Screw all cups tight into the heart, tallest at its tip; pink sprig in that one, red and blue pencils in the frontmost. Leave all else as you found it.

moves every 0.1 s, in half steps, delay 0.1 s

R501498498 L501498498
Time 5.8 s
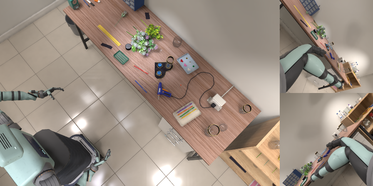C571 R441883280502487599600496497080t513490603i518589604m503590605e380866182 L354873384587483455451473417080t513510603i518411604m503411605e249835363

R504500509495498497500 L510492506499498502500
R511500526488498493500 L524486515499496506500
R519502552476496486500 L544478531498492512500
R529506576463492480500 L566466546495488518500
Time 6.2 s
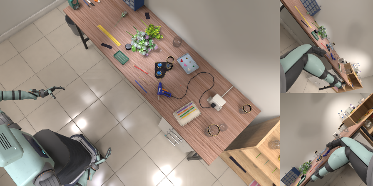C571 R443884286500497600599489500080t513490603i518589604m503590605e382869186 L359870388590486458456469416080t513510603i518411604m503411605e250835365

R535506590455490478500 L578456553493486521500
R536506596450490475500 L584450551494488524500
R535502593449490472500 L582440538497496530500
R535498590447490473500 L576426519502506538500
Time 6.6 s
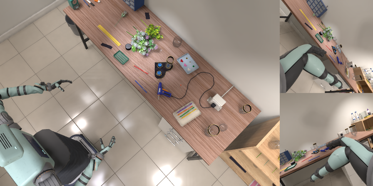C571 R450887305495527596596475512080t513490603i518589604m503590605e387876198 L375862398593498465467460415080t513510603i518411604m503410605e257840368

R536494584447490473500 L560424494514520537500
R535490577447490473500 L540436474525534532500
R531482568446490474500e572502576 L520452463534542526500
R527476558446490474500e579490571 L507464463539544520500
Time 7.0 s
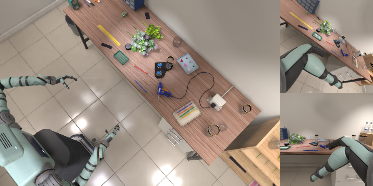C571 R457887323498563577588464532080t513490603i518589604m503590605e398881217 L386849396582527450462462416080t513510603i518411604m503410605e268826382

R525470546447488473500e582482566 L500474463542546514500
R520466538447484475500 L499482465544548508500
R516464529447480475500 L498488467544548504500
R513462521449478476500 L498490471545546502500
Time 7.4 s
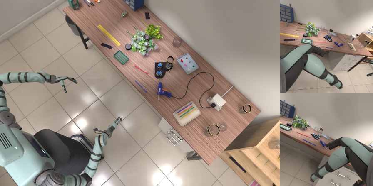C571 R463882332506588547576465556080t513490603i518589604m503590605e416877232 L386845388559552438436483425080t513510603i518411604m503410605e272815386

R511460513451474477500 L496494475544546499500
R505460507453470478500 L496496477544546495500
R502462501455466478500 L495498481545546493500
R503464495460462478500 L495502484545544493500
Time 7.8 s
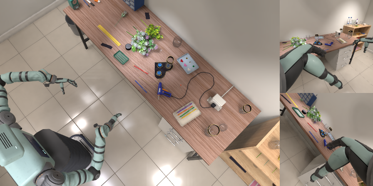C571 R465874335517597514556478580080t513490603i518589604m503590605e431869242 L385846383539572443414506450080t513510603i518411604m503410605e274817387

R502468492465456481500 L497504485544544490500
R502470492469452483500 L498504487544544486500
R501476489473450483500 L499506490544544486500
R501480487479448484500 L498506492545542484500
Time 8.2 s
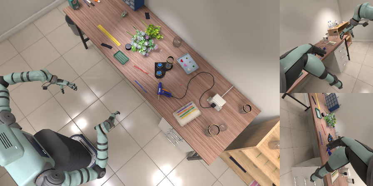C571 R466868333531595497522496597080t513490603i518589604m503590605e441859246 L384847381529586459404526486080t513510603i518411604m503410605e276823387

R502484485484446484500 L498506495545540481500
R502488485488446484500 L500506496545540481500
R500490484494444485500 L502508497545540481500
R501492482499442486500e508492470 L504508500544540479500
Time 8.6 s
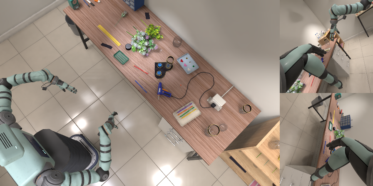C571 R467865330544590502481507598080t513490603i518589604m503590605e448853242 L384850381532593481411536527080t513510603i518411604m503410605e279829386

R499492481503442486500e502498467 L505508503545538477500
R496492479508442486500e502500464 L504510505545538477500
R493490476512444486500e498504462 L503510506546536475500
R493490476517444489500e493508464 L505508507547534473500
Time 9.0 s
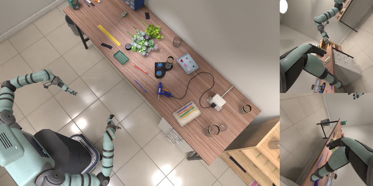C571 R466864327547584526442508581080t513490603i518589604m503590605e449852234 L386852383545589501430535563080t513510603i518411604m503410605e282836385

R489486474522446489500e488512464 L505506507547534473500
R487482470526448487500e485514464 L507508508547534473500
R486478467529450489500e483516468 L508508511547532473500
R484474466531452490500 L508506514545530472500
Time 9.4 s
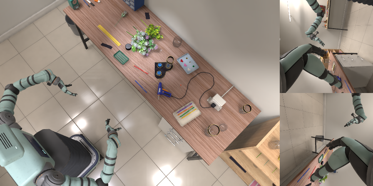C571 R463860322537573558415502552080t513490603i518589604m503590605e447854225 L388854386565575516456520588080t513510603i518411604m503410605e284843382

R486476472528460490500 L506506510539526476500
R488482480522472494500 L503504506529518482500
R492488489514484496500 L503500504517510489500
L500498500506504497500
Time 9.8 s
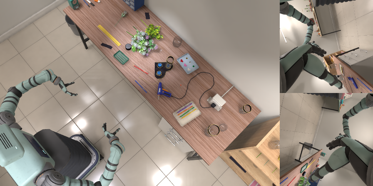C571 R461855317523558578404500528080t513490603i518589604m503590605e443857220 L390855389579558521474501596080t513510603i518411604m503410605e286849379

R498498499500498500500 L498498499
R498498499
hold
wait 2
R497496496 L497494496
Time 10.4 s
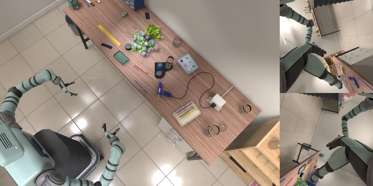C571 R460855317522557579404500527080t513490603i518589604m503590605e443857220 L390855389579557521475500597080t513510603i518411604m503410605e287850378

hold
hold
R498496499
B501499500
B505496500
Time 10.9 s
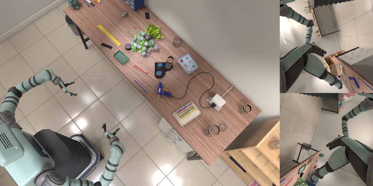C571 R460855317522557579404500527080t513490603i518589604m503590605e443857220 L390855389579557521475500597080t513510603i518411604m503410605e286849378

B510493500
B515489499
B520485499
B525482499
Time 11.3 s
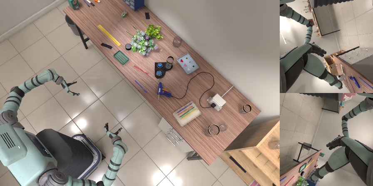C571 R466855318522557579404500527080t513490603i518589604m503590605e448857220 L395855389580557521475500597080t513510603i518411604m503410605e292849379

B529478499
B533475498
B537472498
B541470498
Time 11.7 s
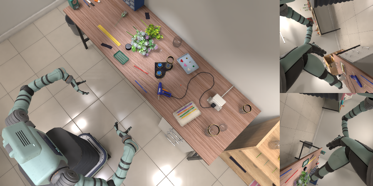C571 R483855320522557579404500527080t513490603i518589604m503590605e464857222 L413855391580557520475500597080t513510603i518411604m503410605e308849382

B544467498
B547465498
B550463498
B552461498
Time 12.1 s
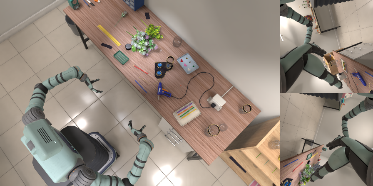C571 R508855322523557579404500528080t513490603i518589604m503590605e487857225 L438855395580557520476500597080t513510603i518411604m503410605e332849385

B554459498
B556458498
B557457497
B557457497
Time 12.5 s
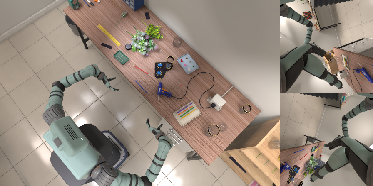C571 R543855325523557579404500529080t513490603i518589604m503590605e524857228 L474855398580557519477500597080t513510603i518411604m503410605e370849390

B558457498
B558457498
B557457497
B555458497
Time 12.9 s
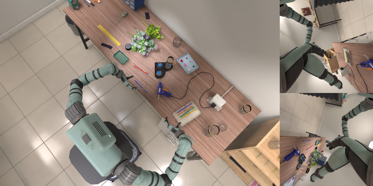C571 R571855328524557578404500529080t513490603i518589604m503590605e548857230 L502855401580557519477500597080t513510603i518411604m503410605e395849393

B555459498
B553461498
B551462498
B547464498
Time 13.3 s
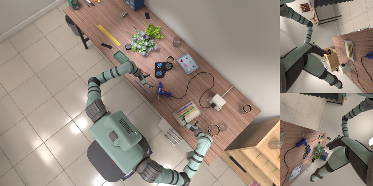C571 R601855330524557578405500530080t513490603i518589604m503590605e577857233 L533855404580557518478500598080t513510603i518411604m503410605e426849397

B544467498
B541469498
B538472498
B534475498
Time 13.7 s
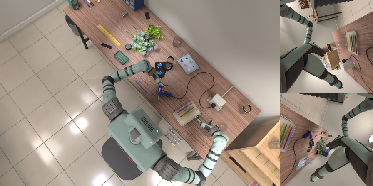C571 R628855332525557578405500531080t513490603i518589604m503590605e607857235 L560855406580557518479500598080t513510603i518411604m503410605e456849400

B530478499
B525481499
B520485499
B516488499
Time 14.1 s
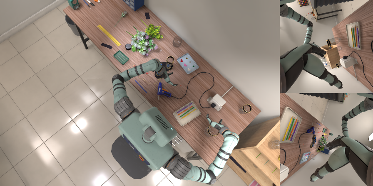C571 R641855333525557578405499531080t513490603i518589604m503590605e618857236 L574855407580558517479500598080t513510603i518411604m503410605e468849401

B511492500
B506496500
hold
hold
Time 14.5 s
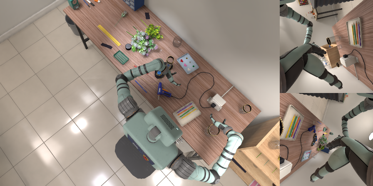C571 R646855333525557578405500531080t513490603i518589604m503590605e625857236 L579855408580557517479500598080t513510603i518411604m503410605e475849402

hold
hold
hold
hold
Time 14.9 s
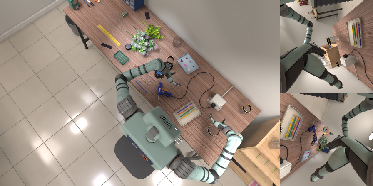C571 R646855333525557578405500531080t513490603i518589604m503590605e625857237 L578855408580557517479500598080t513510603i518411604m503410605e475849402

hold
R497496498
R497494498e506504501 L497494498e502504505
Re511508501 Le502508508
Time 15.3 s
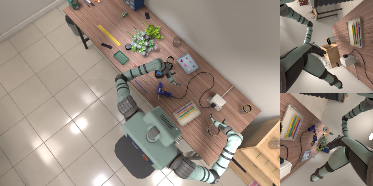C571 R646855333525557578405500531080t513490603i518589604m503590605e625857237 L578855408580557517479500598080t513510603i518411604m503410605e475850403

Re511510501 Le501510510
Re511510501 Le501508510
Re513512501 Le503510511
Re515514502 Le502514513
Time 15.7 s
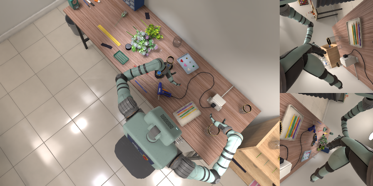C571 R646855333525557578405500531080t513490603i518589604m503590605e627859237 L579855408580557517479500598080t513510603i518411604m503410605e475852405

R497494498e518516501 Le503514515
Re520516502 L498494499e505514516
Re521516503 Le504516518
Re523518504 Le505516519
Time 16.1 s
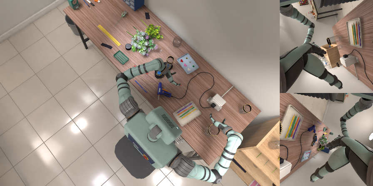C571 R646855333525557578405500531080t513490603i518589604m503590605e630862237 L578855408580557517479500598080t513510603i518411604m503410605e475854407

Re523518504 Le505518519
Re523516504 Le505518519
Re523516504 Le505516519
R499494497e525516505 Le507516520
